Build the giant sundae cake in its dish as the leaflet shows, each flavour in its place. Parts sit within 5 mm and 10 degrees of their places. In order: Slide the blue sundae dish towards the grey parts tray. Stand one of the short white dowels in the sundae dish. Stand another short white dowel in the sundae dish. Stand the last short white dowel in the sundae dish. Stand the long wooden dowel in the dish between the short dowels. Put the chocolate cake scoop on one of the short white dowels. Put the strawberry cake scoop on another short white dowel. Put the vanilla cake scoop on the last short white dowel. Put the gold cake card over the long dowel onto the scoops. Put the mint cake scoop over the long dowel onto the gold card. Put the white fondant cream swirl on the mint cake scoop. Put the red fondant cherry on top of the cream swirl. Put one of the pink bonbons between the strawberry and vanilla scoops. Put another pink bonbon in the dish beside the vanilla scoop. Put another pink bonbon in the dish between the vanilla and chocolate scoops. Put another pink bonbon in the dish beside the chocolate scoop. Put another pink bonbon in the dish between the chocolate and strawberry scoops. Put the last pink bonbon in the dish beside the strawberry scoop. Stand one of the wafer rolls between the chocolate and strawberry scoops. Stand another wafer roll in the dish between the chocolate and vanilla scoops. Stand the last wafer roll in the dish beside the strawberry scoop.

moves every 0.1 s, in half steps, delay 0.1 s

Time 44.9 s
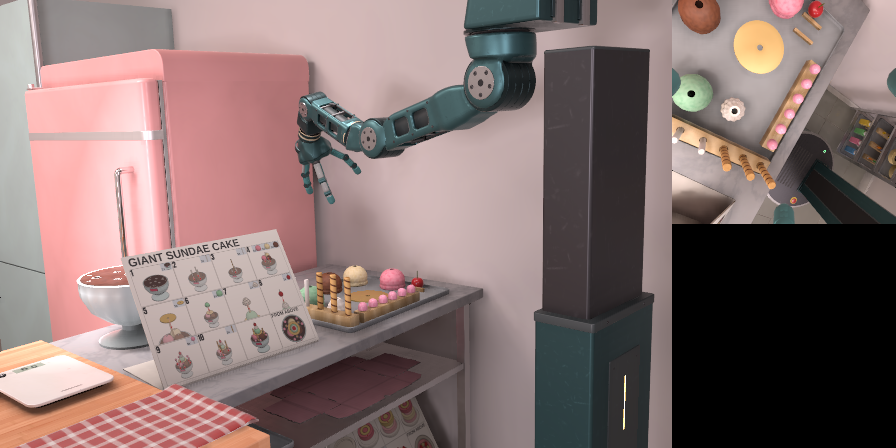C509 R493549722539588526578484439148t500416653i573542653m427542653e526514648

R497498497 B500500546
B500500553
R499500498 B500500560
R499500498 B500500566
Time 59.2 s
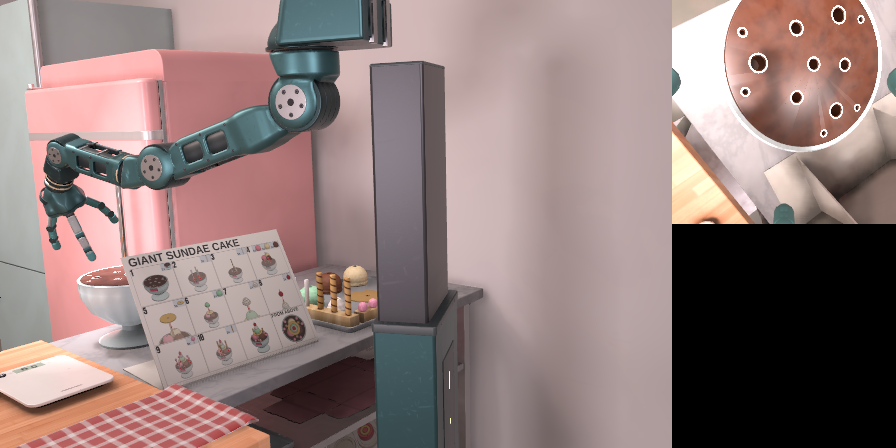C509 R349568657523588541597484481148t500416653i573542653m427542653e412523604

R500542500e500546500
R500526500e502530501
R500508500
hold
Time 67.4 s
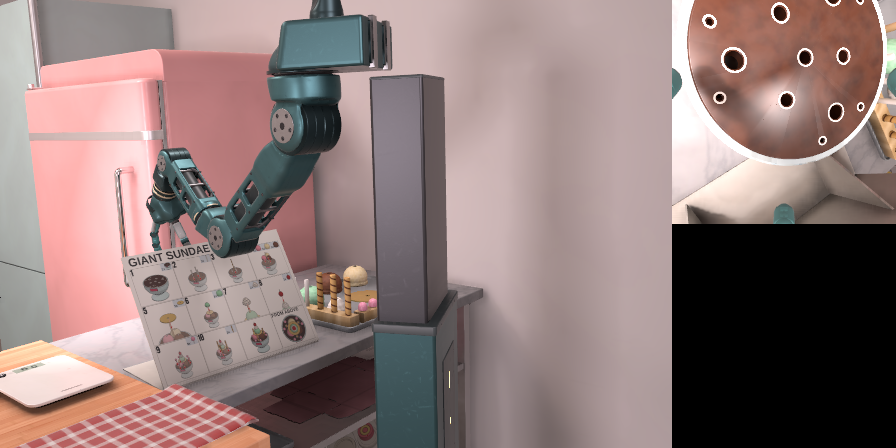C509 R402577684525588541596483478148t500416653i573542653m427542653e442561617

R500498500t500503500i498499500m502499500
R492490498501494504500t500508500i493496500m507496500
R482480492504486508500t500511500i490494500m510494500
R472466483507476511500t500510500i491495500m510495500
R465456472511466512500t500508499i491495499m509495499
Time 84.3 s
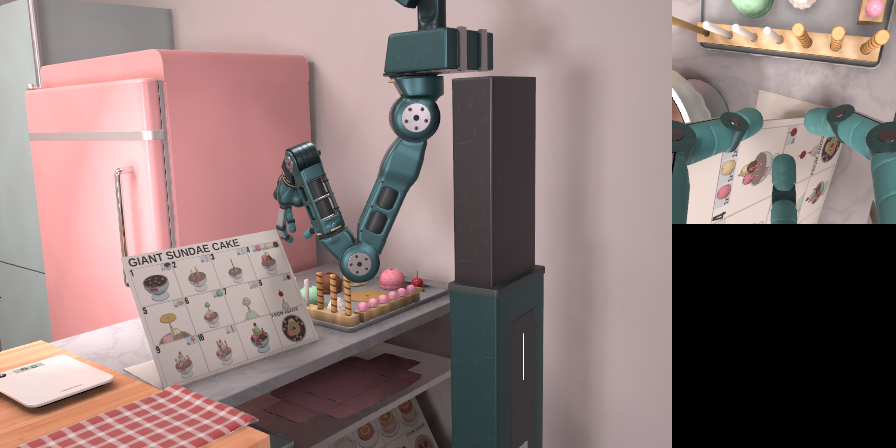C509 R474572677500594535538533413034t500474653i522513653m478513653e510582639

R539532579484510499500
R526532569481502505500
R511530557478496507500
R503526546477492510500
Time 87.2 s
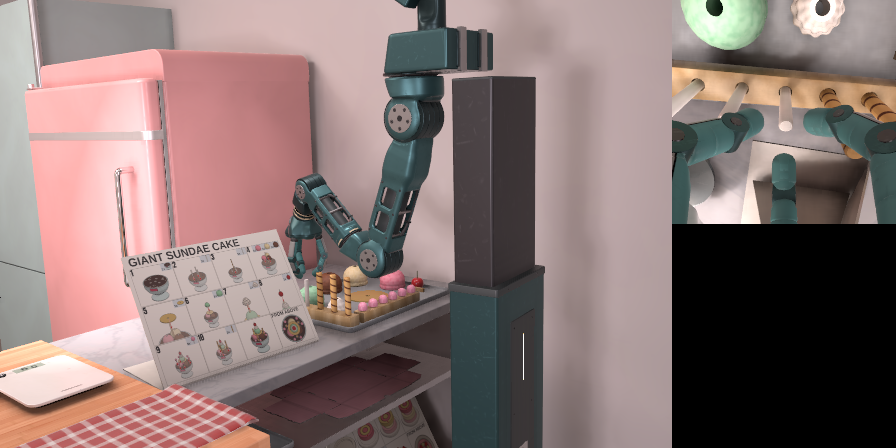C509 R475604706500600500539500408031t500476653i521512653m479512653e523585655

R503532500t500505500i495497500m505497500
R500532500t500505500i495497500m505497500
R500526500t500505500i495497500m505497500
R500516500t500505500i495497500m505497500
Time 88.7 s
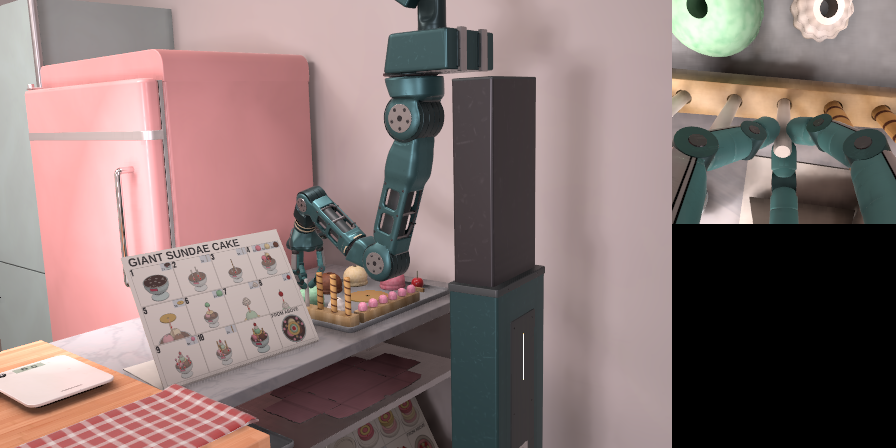C509 R475611706500600500539500408006t500488652i510506652m490506652e526586653

R500456500
R496444501
R485434504
R471426505500500503500
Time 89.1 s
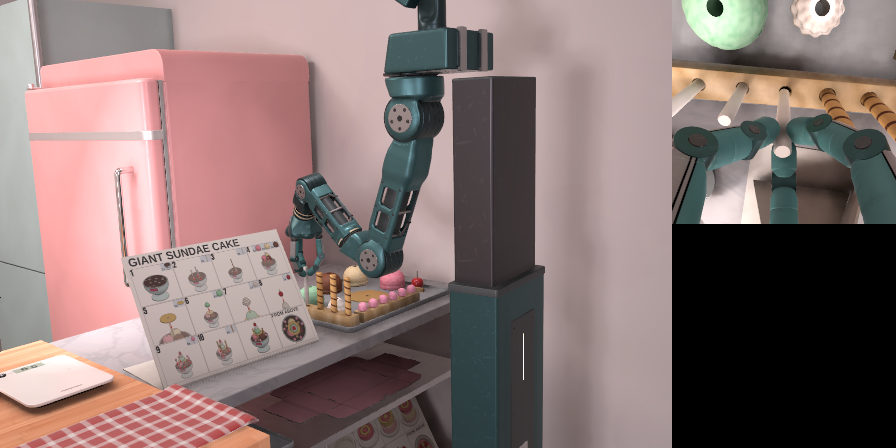C509 R475601706500600500539500408006t500488652i510506652m490506652e523585655

R454420506498500507500
R439416507498498507500
R430416504498496507500
R425420498499496508500
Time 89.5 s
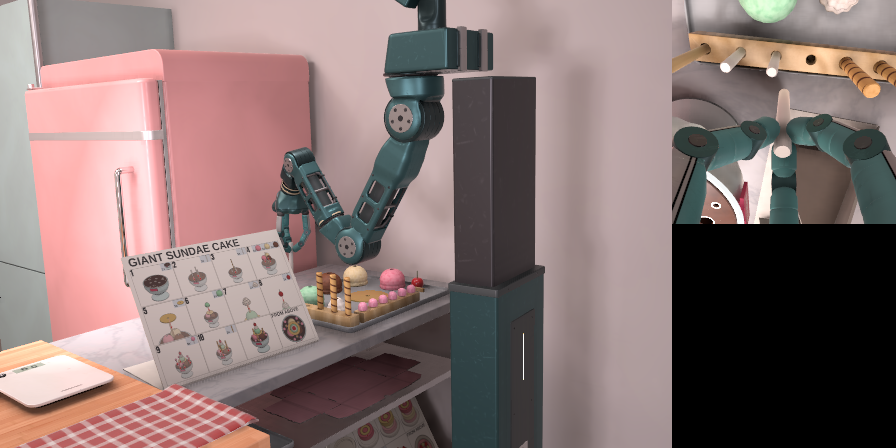C509 R464584708496600499540501408006t500488652i510506652m490506652e510578664

R422426487501498507500
R419432477502498506500
R412444465505498504500
R405460460506498501500
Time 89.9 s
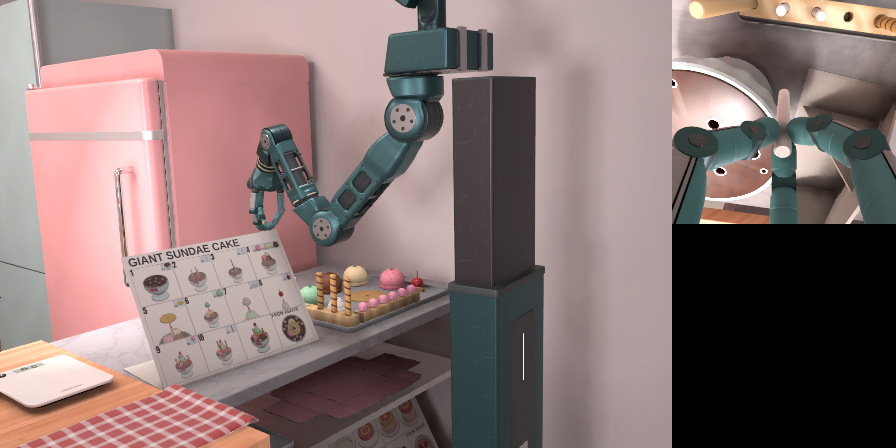C509 R447569704491600500542503409006t500488652i510506652m490506652e494567669

R399478462504502495500
R396490467501504492500
R398496473501504492500
R406500477499504493500
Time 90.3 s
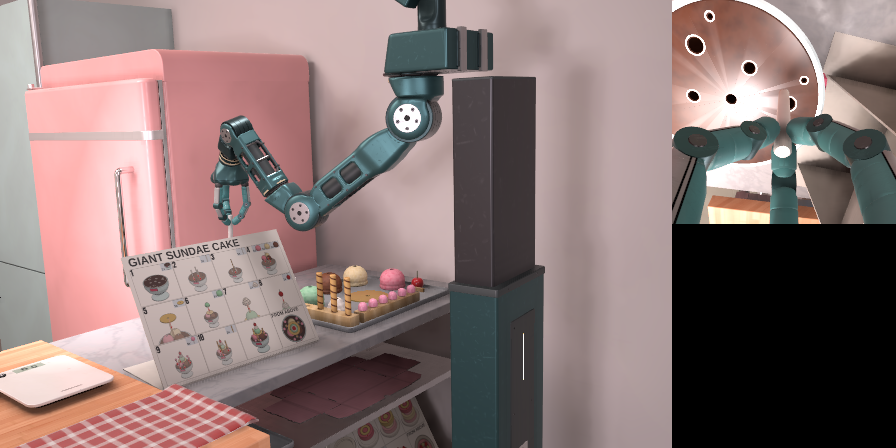C509 R426565697496600502541503409006t500488652i510506652m490506652e480556663

R422502482498504497500
R439502484499504498500
R459502489
R473502491498500501500
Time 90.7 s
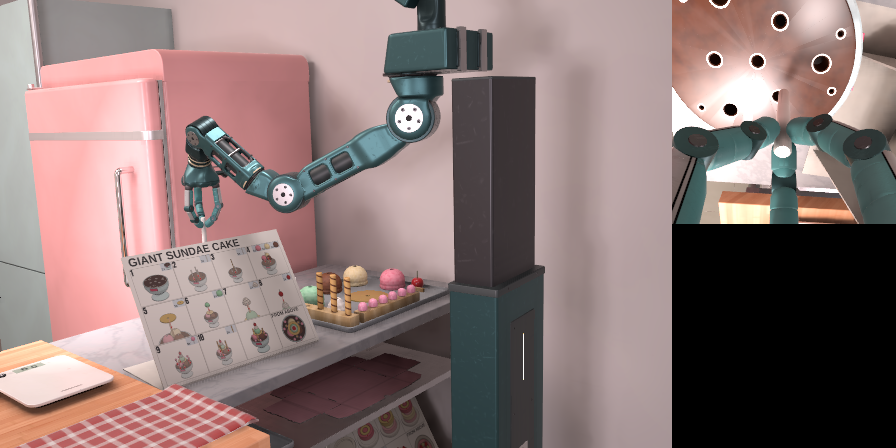C509 R410565692500600501538501408006t500488652i510506652m490506652e471544660

R488502494
R496500498
hold
hold
hold
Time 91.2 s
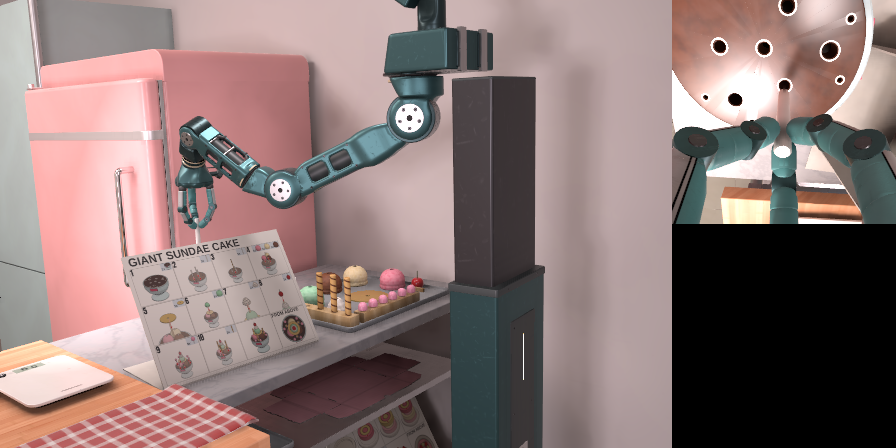C509 R408565691500600500539500408006t500488652i510506652m490506652e469542659

R501504502
R501510502499500498500
R498512501
R498512501500500497500
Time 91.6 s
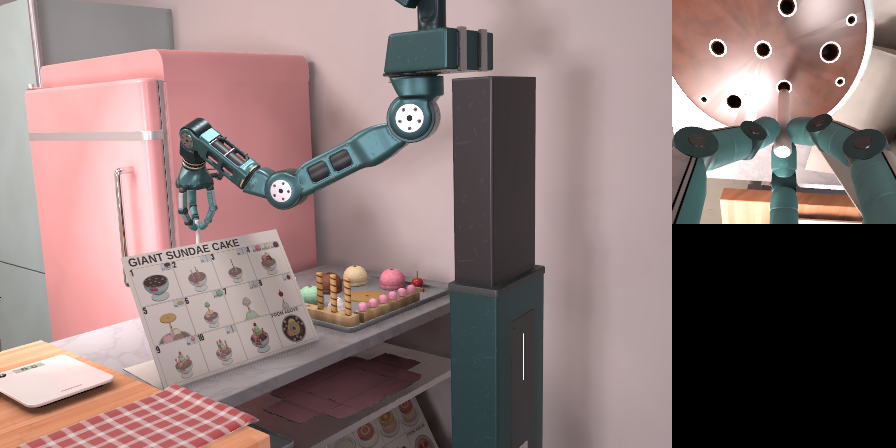C509 R408567692500600500539500408006t500488652i510506652m490506652e469542659

R500510500
R500510500499500498500
R500512500499500498500
R501512502
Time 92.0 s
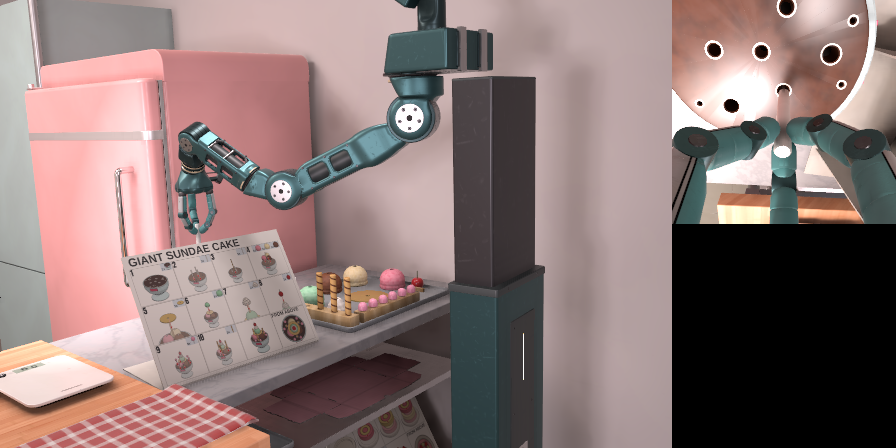C509 R408569692502600499539499408006t500488652i510506652m490506652e470542659

R501512502
R500510500
R500510500
R500512500
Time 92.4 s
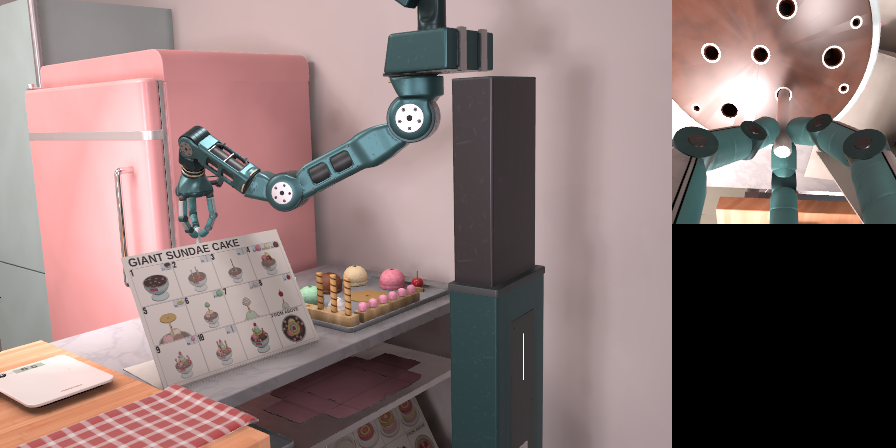C509 R408571692502600500539499408006t500488652i510506652m490506652e470543659

R500512500
R500512500
R500512500
R500512500
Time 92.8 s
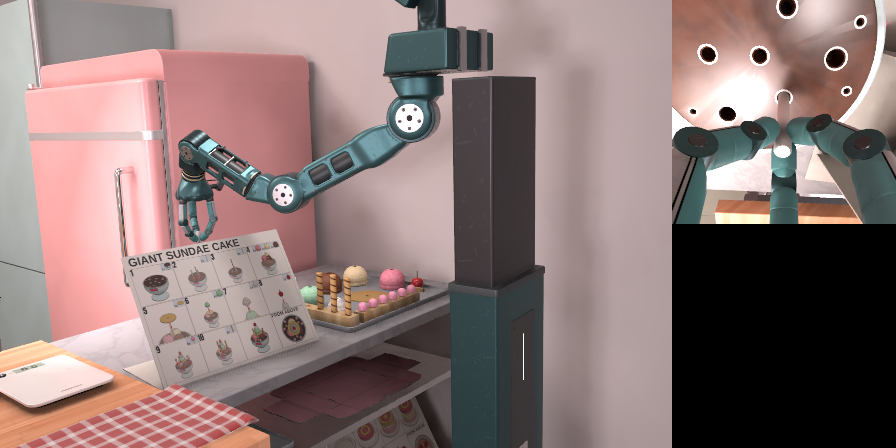C509 R408574692502600499539499408006t500488652i510506652m490506652e471544659

R500510500
R500510500
R501512502
R501512502
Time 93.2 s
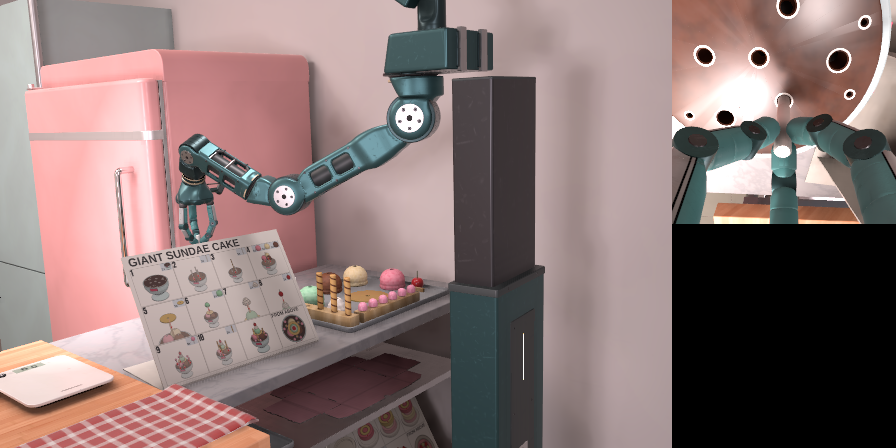C509 R408576692502600500539499408006t500488652i510506652m490506652e471545659

R500512500
R500512500
R500512500
R500512500
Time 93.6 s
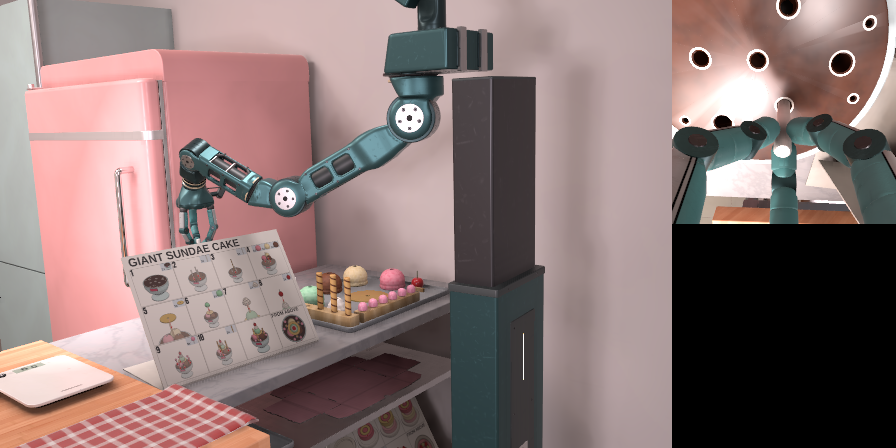C509 R408579692502600500539499408006t500488652i510506652m490506652e472546659

R500498500
hold
hold
hold
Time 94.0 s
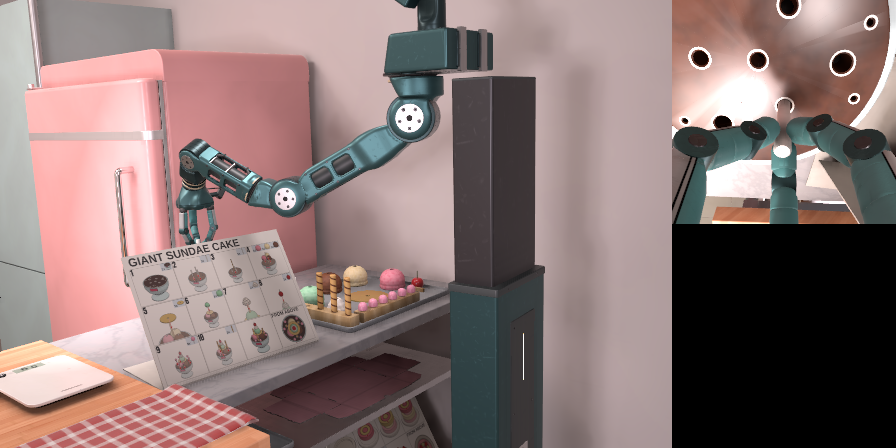C509 R408579692502600500539499408006t500488652i510506652m490506652e472547659

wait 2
R501500502
R501504502
R501510502
R500514500
R500514500
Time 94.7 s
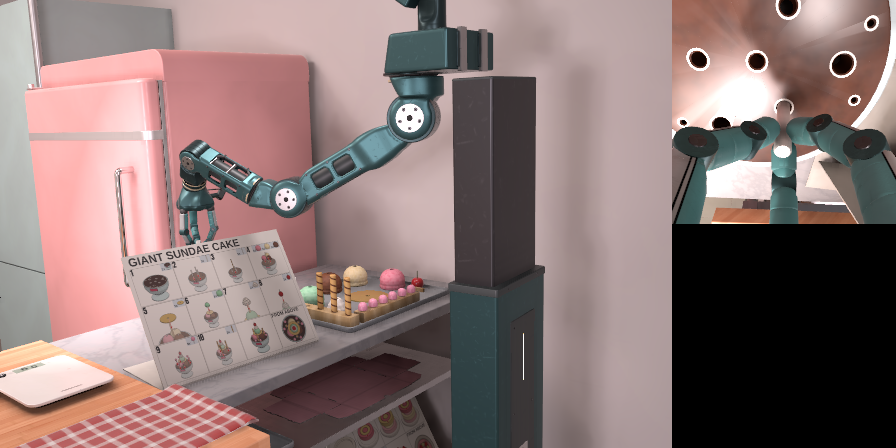C509 R408580692502600500539499408006t500488652i510506652m490506652e472547659

R498512501
R500512503
hold
hold
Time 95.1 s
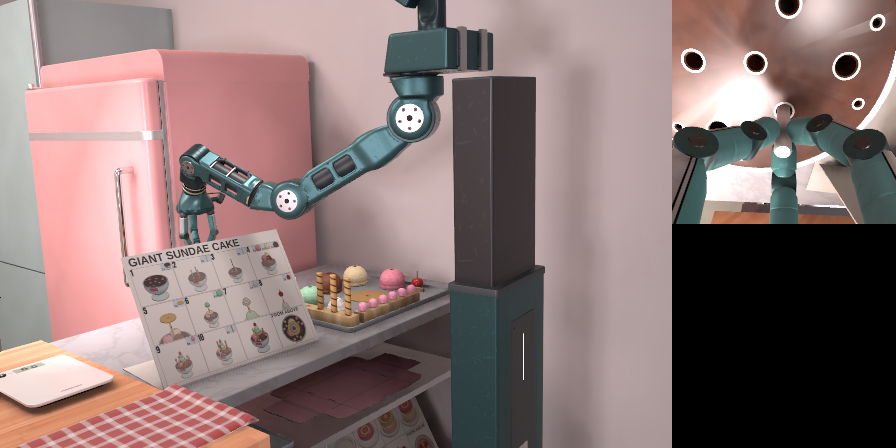C509 R408582692502600500539499408006t500488652i510506652m490506652e473548659

hold
Rt500506497i492495496m508495496
R500498503t500499500i499500500m501500500
R500488503i501500500m499500500
R501476502t500499500i501501500m499501500
R504464502t500498500i501501499m499501499
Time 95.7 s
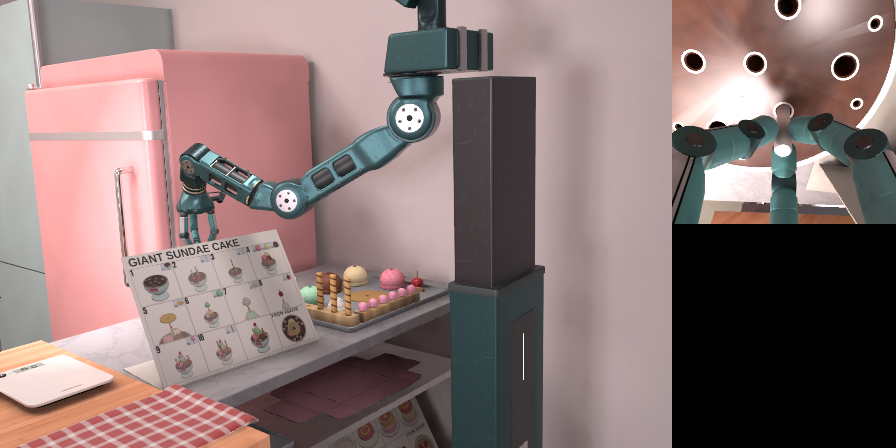C509 R408581692502600499539499408010t500486652i511506653m488507653e473548659

R511458504t500497500i502501499m498501499
R529466511t500492500i508505499m492504499
R549480518t500490500i510506500m489506499
R571500526m490506499
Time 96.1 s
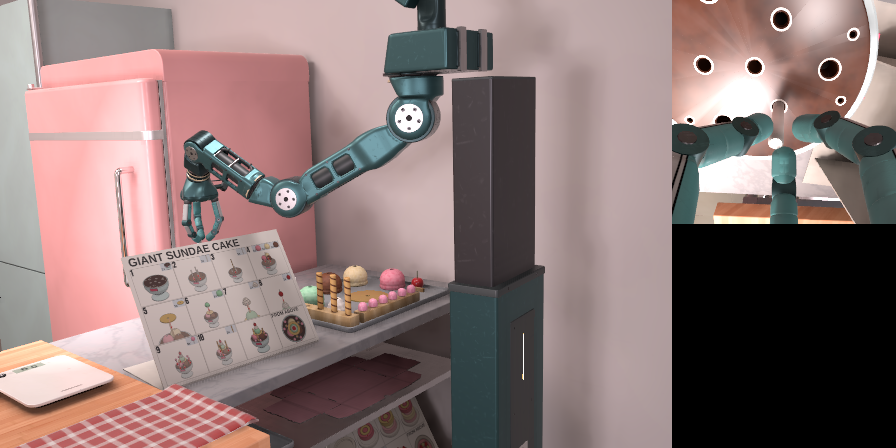C509 R412574693502600500539499408022t500480652i516509652m483510652e472547660

R586514532500500500500m495503500
R593530534m499500500
R595540535500502500500m501499500
R593548534m501499500
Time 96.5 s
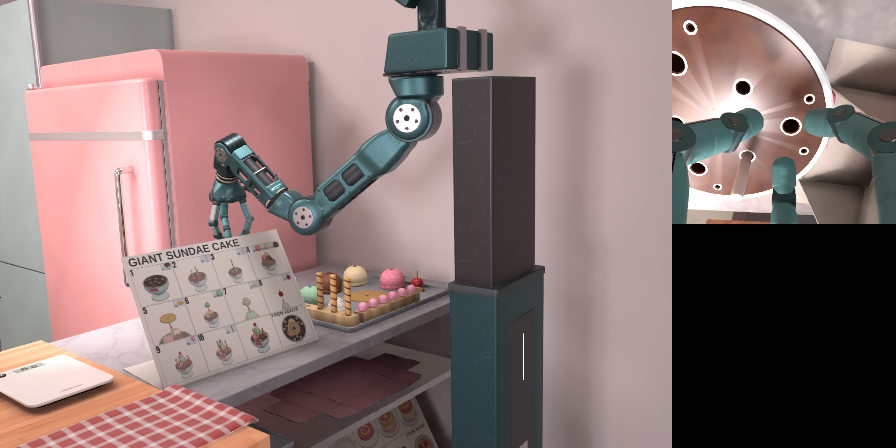C509 R430577700501600500539500408035t500474652i522513652m477514652e482559663

R590552534500500500500m501500501
R586556532
R583558532500500500500
R579558530
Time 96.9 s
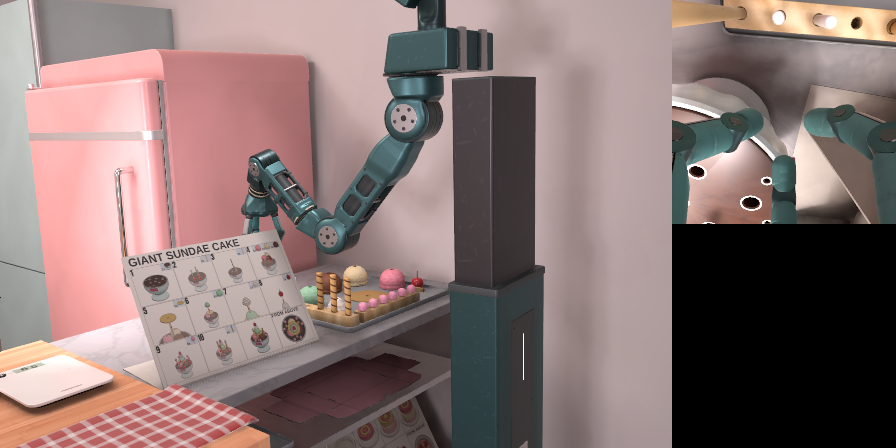C509 R449589707500600500538500408035t500474652i522513652m477513653e498571664

R569556527
R557548524
R543538520
R531528514
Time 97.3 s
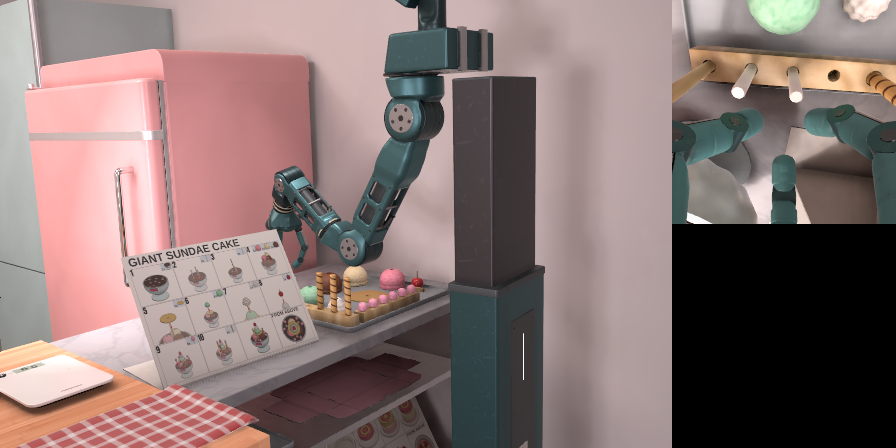C509 R463600713500600500538500408034t500474652i522513652m477513653e511579663

R519518508500498500500
R509508505
hold
hold
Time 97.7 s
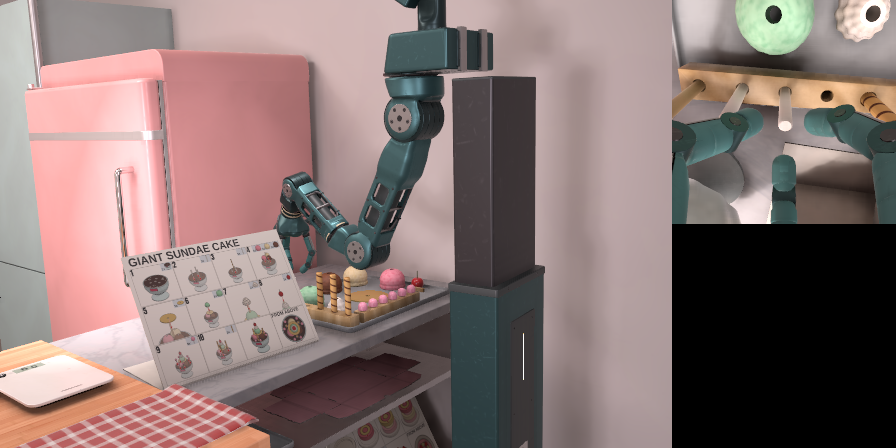C509 R466603715500600500539500408034t500474652i522513652m477513653e515581662

hold
R499512498t500504500i496498500m505497500
R499526498
R499534498t500504500i496498500m505497500
R500534500t500504500i496498500m505497499
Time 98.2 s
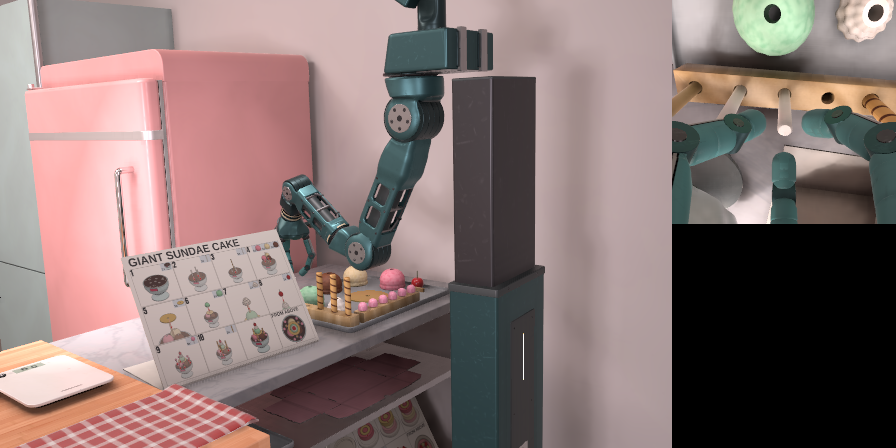C509 R466606715500600500539500408028t500477652i519511652m481511653e516581661

R500528500t500504500i496498500m505497500
R500518500t500504500i496498500m504497500
Rt500504500i496498500m504498500
Rt500504500i496498500m505497500
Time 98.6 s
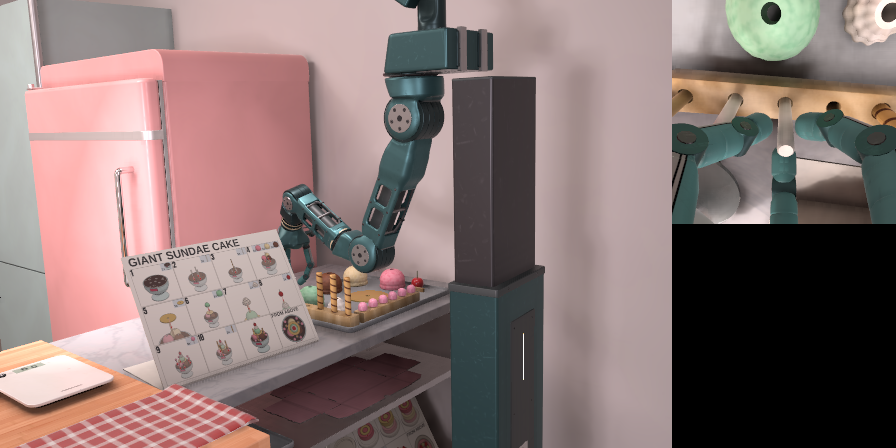C509 R466612714500600500539500408017t500482652i515509652m486508653e518582659

Rt500504500i496498500m505497500
R500500500t500504500i496498500m505497500
Rt500501500i499499500m502499499
Rt500505497i493496496m507496495
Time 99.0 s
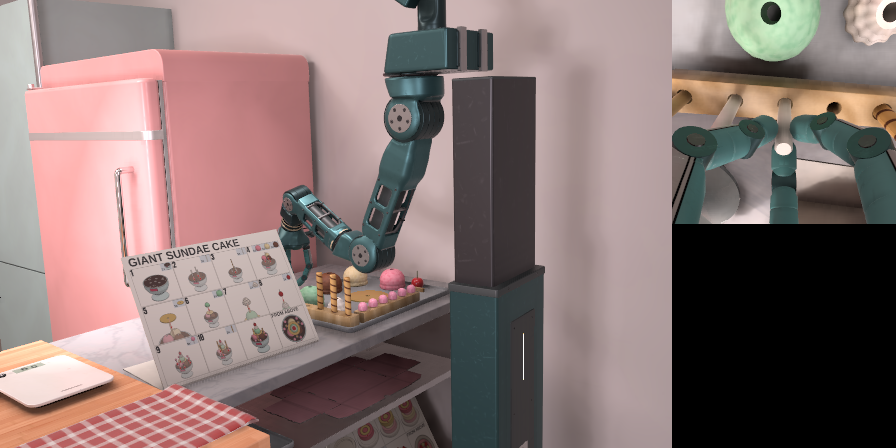C509 R466612714500600500539500408009t500486653i512507653m490506653e518582659

Rt500509495i487492492m513492491
Rt500512493i484491489m517490489
R500498500m516491490
R500486500
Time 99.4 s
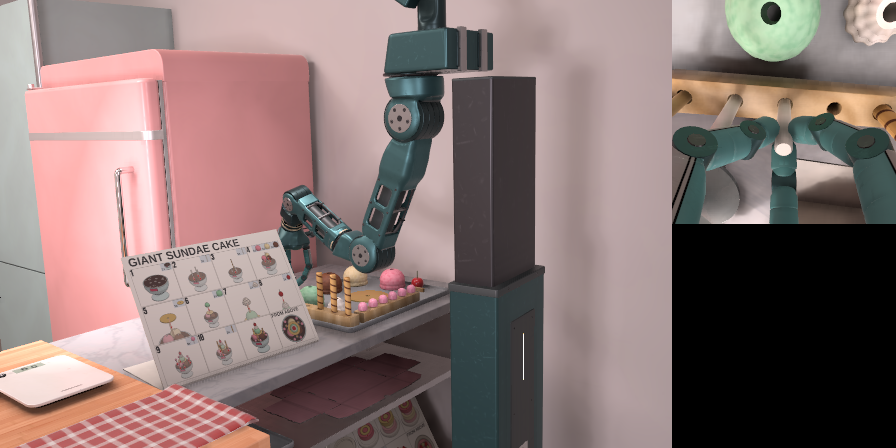C509 R466612714500600500539500408006t500487652i511506652m492505652e518582659

R500472500
R500458500i485491491
R497448500
R487444500
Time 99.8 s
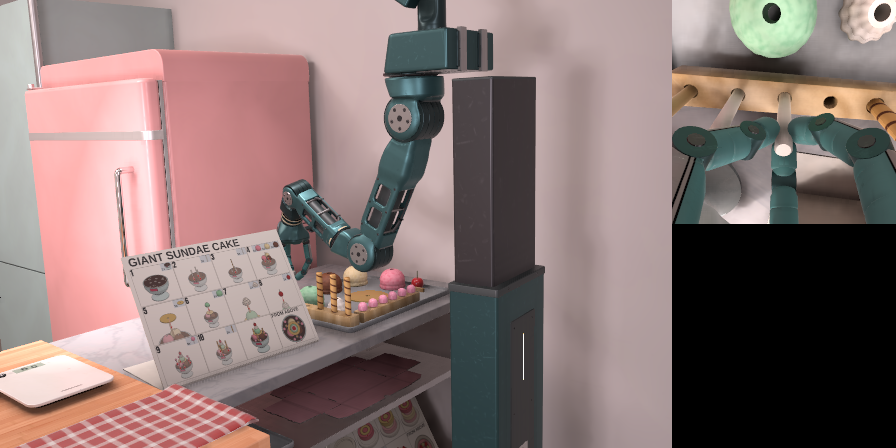C509 R466606714500600500539500408006t500488651i511506652m492505652e517582661

R473442498500500497500
R459434496502500496500
R446422496502500496500
R438414495502500496500
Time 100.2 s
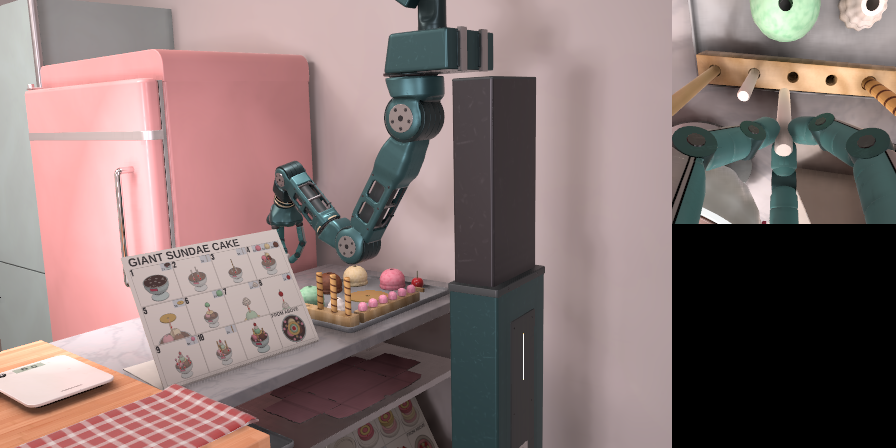C509 R461594714501600501539500408006t500488651i511506652m492505652e508577665

R434412493501500494500
R435416495
R439422497499498498500
R446440496498498501500
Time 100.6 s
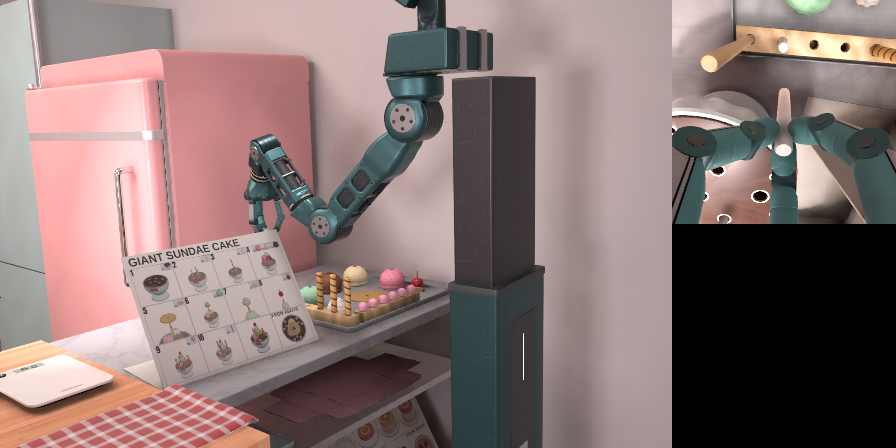C509 R448576713504600502539500408006t500488651i511506652m492505652e492564670

R448458492498498504500
R441482490498500507500
R431500486498500507500
R432510484499500506500
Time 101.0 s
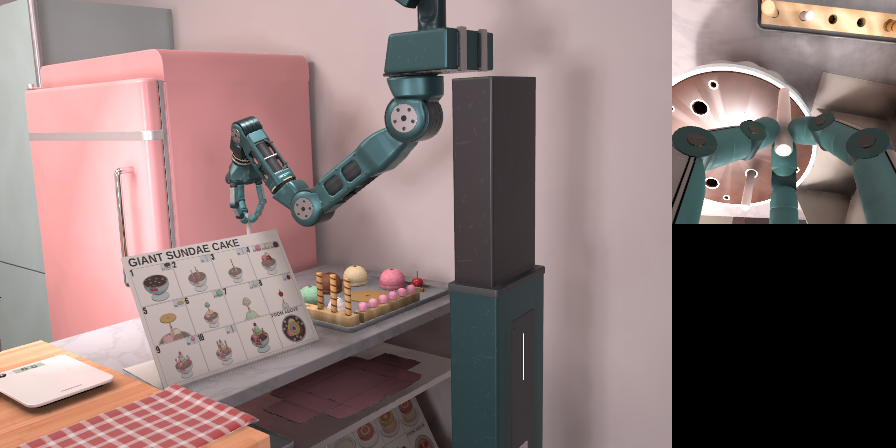C509 R436566711502600500540499408006t500488651i511506652m492505652e483554672

R439510487
R455508492501502502500
R472506494
R488502497
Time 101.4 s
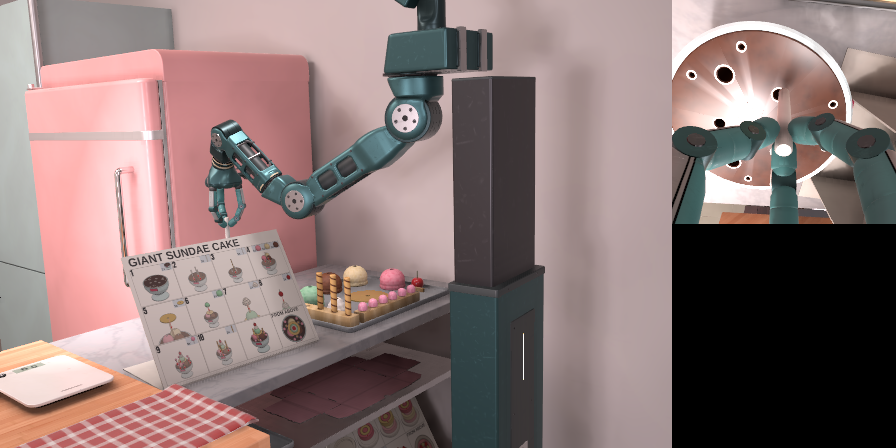C509 R423568709501600500539499408006t500488651i511506652m492505652e478549669

hold
R500500500
hold
hold
R500504500
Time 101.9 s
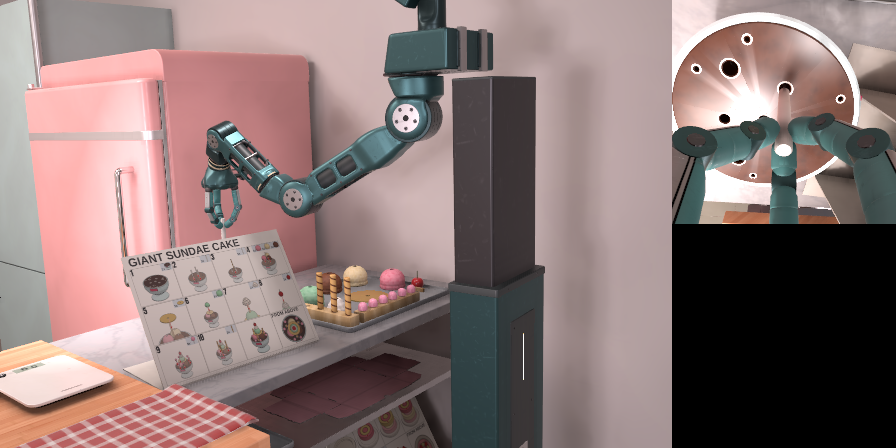C509 R421569708500600500539500408006t500488651i511506652m492505652e477549669

R499508498500500497500
R499512498499500496500
R498512501
R500512500
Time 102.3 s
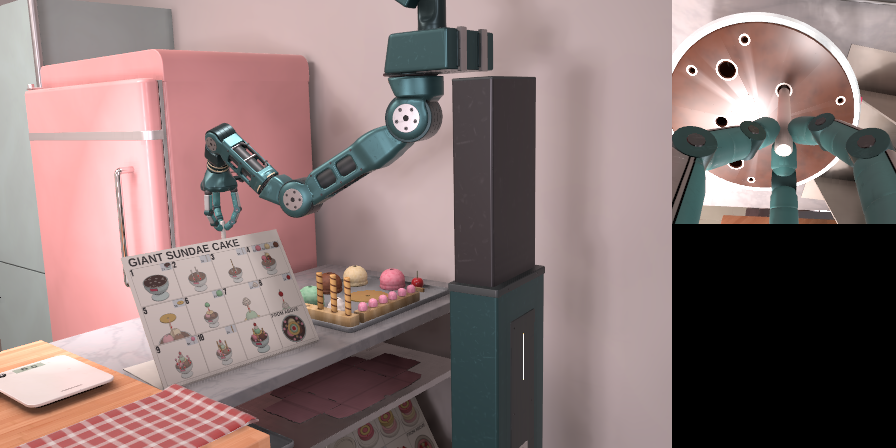C509 R421570708502600500539499408006t500488651i511506652m492505652e477549669

R500512500
R500510500
R500510500
R500512500
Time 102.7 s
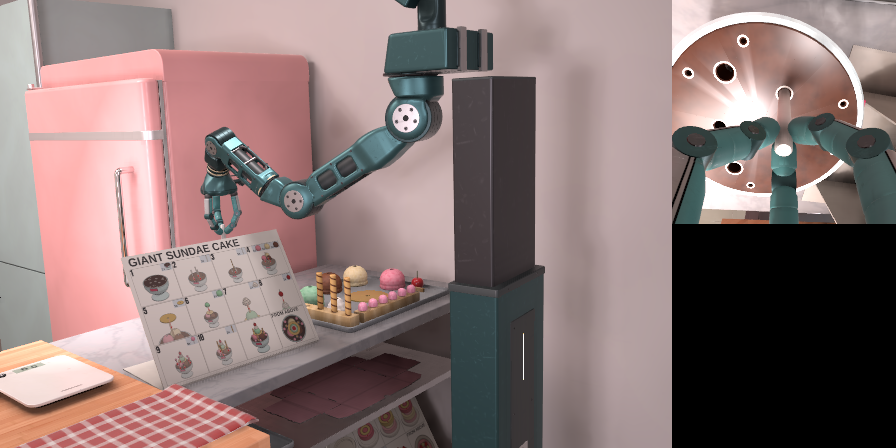C509 R421573708502600500539499408006t500488651i511506652m492505652e477549668

R500512500
R500512500
R500512500
R502512499
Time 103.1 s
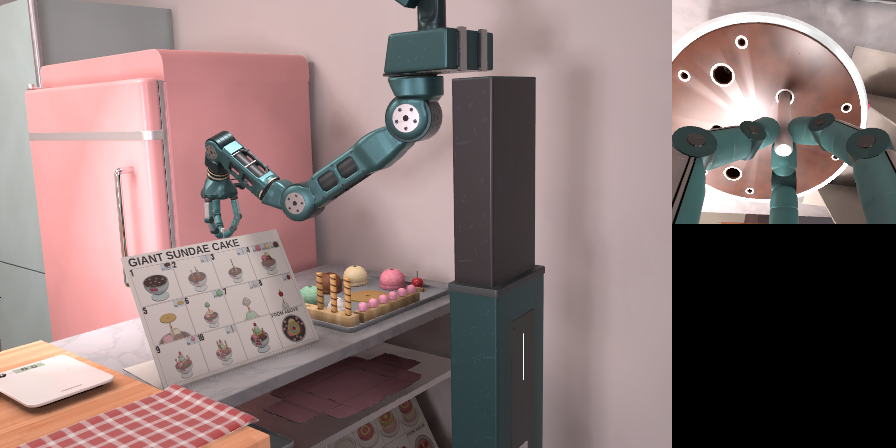C509 R421575708502600500539499408006t500488651i511506652m492505652e478551668

R502510499
R500510500
R498510501
R500512500
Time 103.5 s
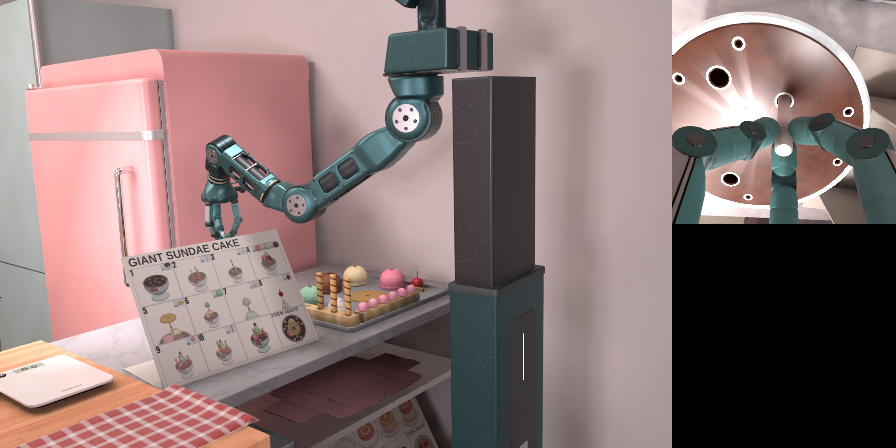C509 R421578708502600500539499408006t500488651i511506652m492505652e479552668

R500512500i485490491m515491491
R500512500i485490491
R500512500i485490490
R500512500
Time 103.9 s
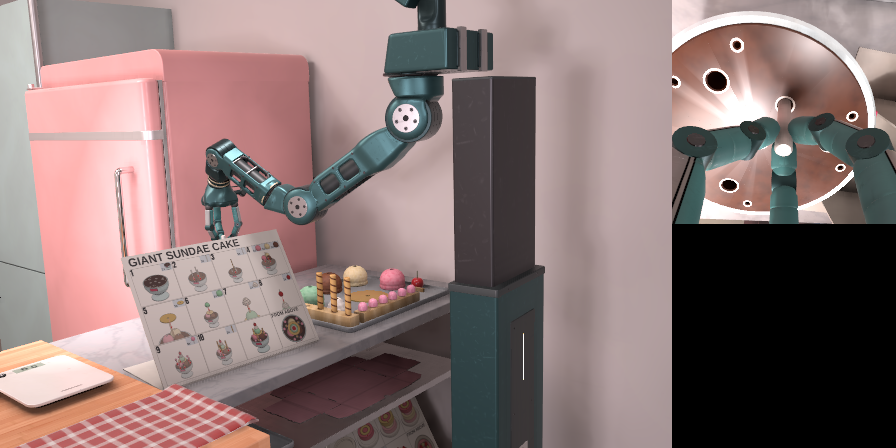C509 R421580708502600500539499408006t500488651i511506652m492505652e480553667

R500512500
R500512500i485490490
R500508500i485490490
R500504500i485490490
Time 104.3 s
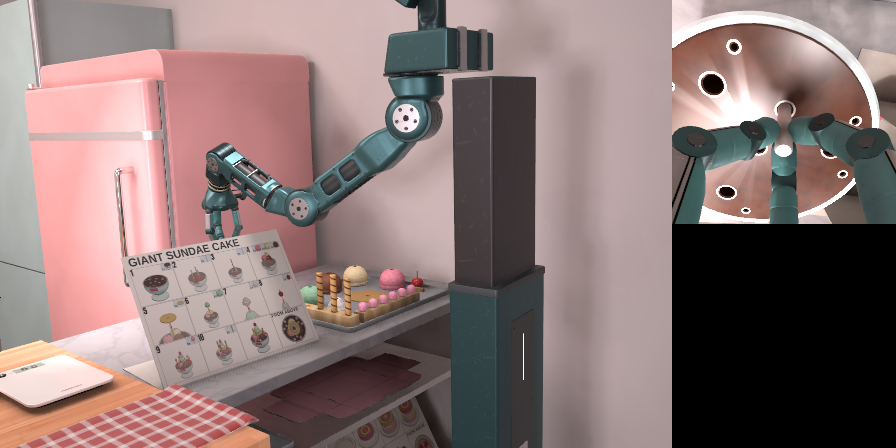C509 R421583708502600500539499408006t500488651i511506652m492505652e480554667

Ri485490490
Ri485490490
Rt500510495i486490491m514492491
Rt500505498i493495496m507496496
Rt500499500i500500501m500500501
R500494500i501500500m499500500
R500484500t500499500i501501500m499501500
R503470500t500498499i501501499m498501499
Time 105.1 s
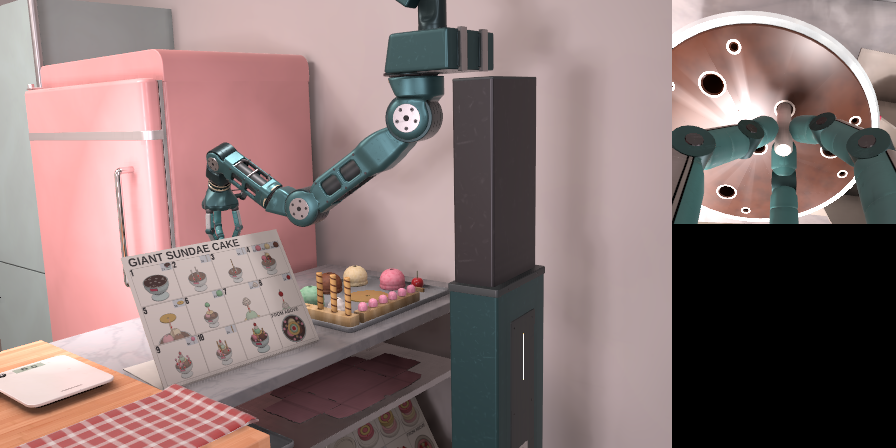C509 R421582708502600500539499408009t500486652i512507653m490506653e480554667

R512460499500502503500t500497499i502501499m497502499
R530464499501506504500t500490500i508505500m490506500
R552480502502508506500t500490501i509505500m489506500
R575500508503510508500t500493501
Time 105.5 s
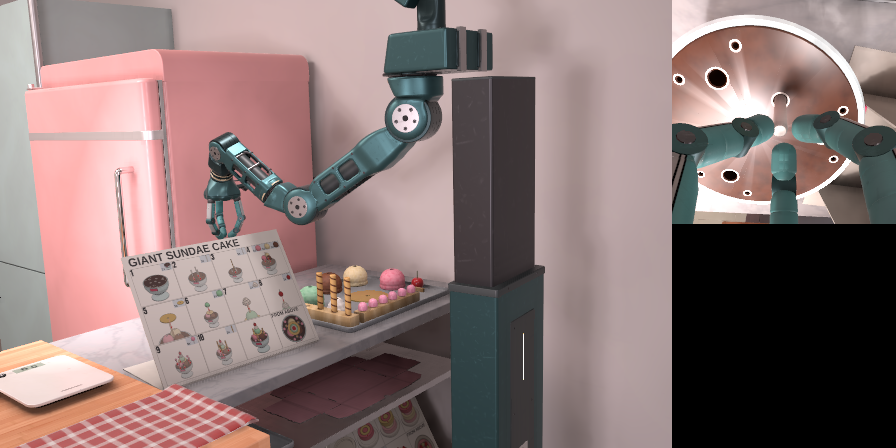C509 R423575708500600500537500407018t500481651i515509652m486508652e480554668

R590520511505512506500i504502501
R598534515506512505500
R599544517506512505500
R592550520506510505500
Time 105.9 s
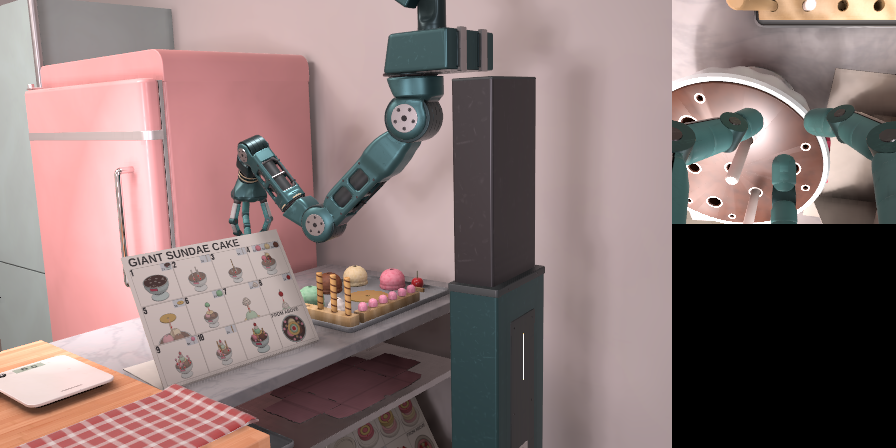C509 R441578710495600504530505405034t500474652i522513653m478513652e492566667

R580552521506508505500
R556558527505506504500
R530564532
R509564534500502500500
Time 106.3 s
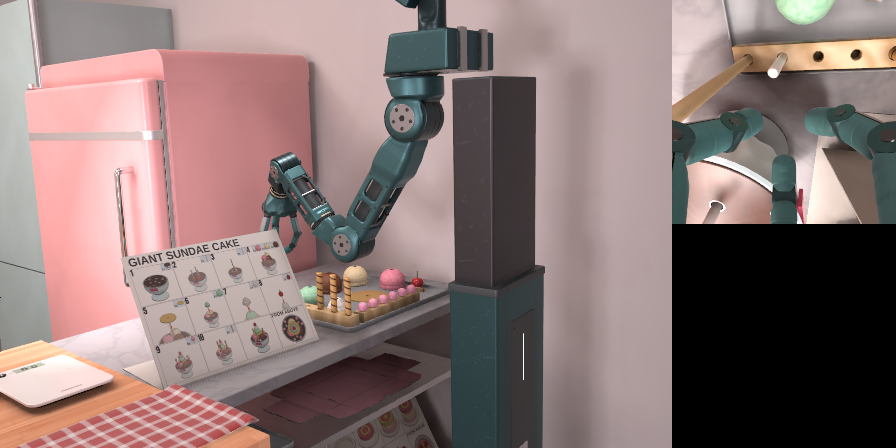C509 R458589715491599509523511403034t500474652i522513653m478513652e508577663

R493558531
R488544524500500500500
R491530517500498497500
R495516509
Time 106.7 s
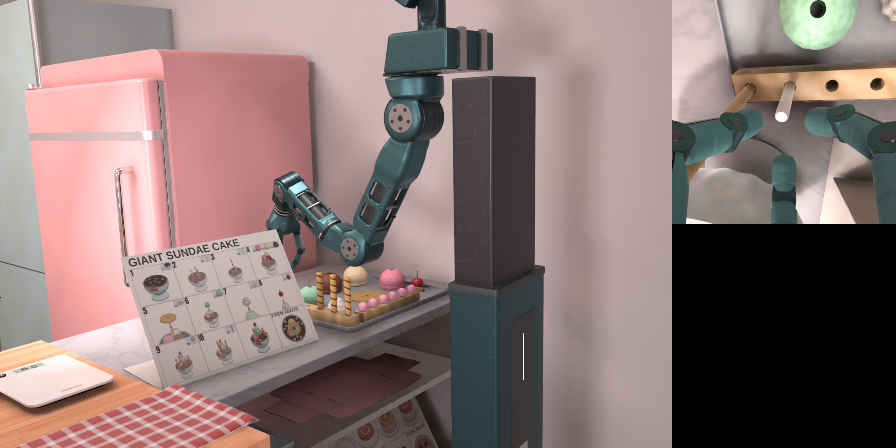C509 R458601722491599509523510403034t500474652i522513653m478513652e512579663

hold
hold
hold
hold
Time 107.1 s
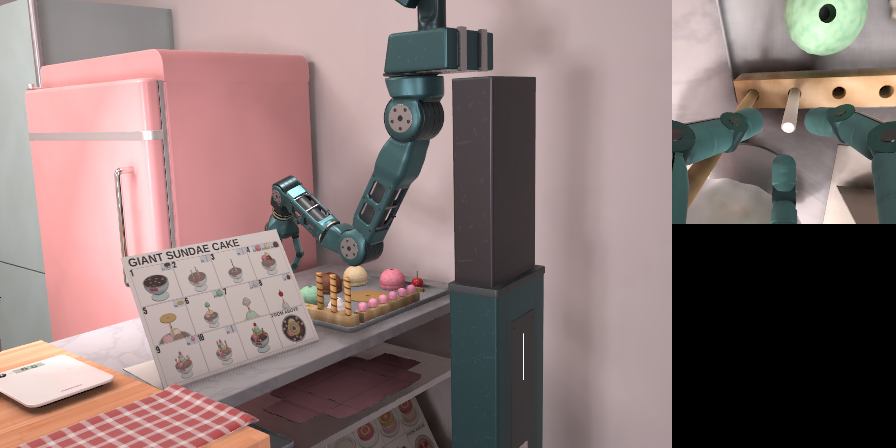C509 R457603723492599509523510403035t500474652i522513653m478513652e511579664

R499512498t500503500i496498499m502499500
R497524500500498503500t500504500i495497499m504498500
R499532498t500504500i495497500
R502534499t500504500i496498500m504498500
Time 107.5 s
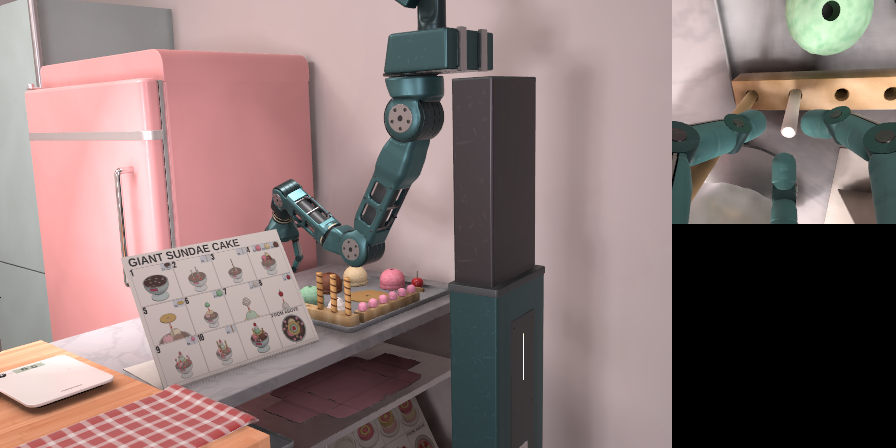C509 R457607723491599509524511404028t500477652i519511652m480511652e512579663

R500526500t500504500i496498500m504498500
R500516500t500504500i496498500m504498500
R500508500t500504500i496498500m504498500
Rt500504500i496498500m504498500
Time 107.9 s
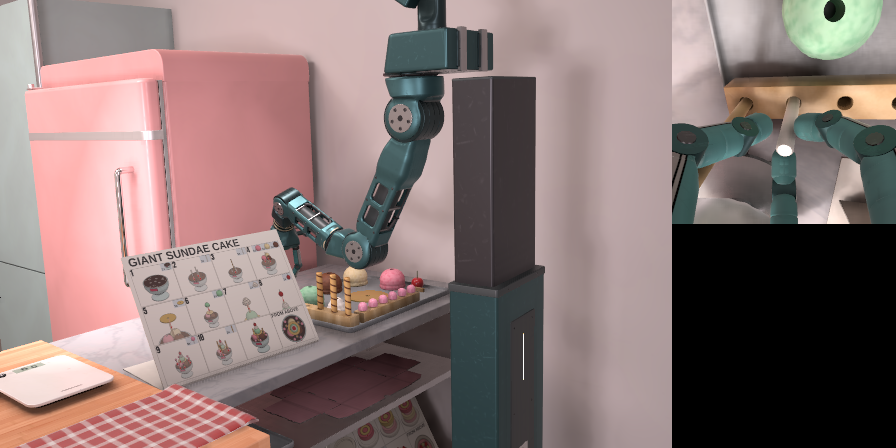C509 R457612722491599509524511404018t500482652i514508652m485509652e514580662

Rt500504500i496498500m504498500
Rt500504500i496498500m504498500
Rt500504500i496497500m504498500
Rt500501500i499499499m501500499
Rt500504498i493496496m507496496
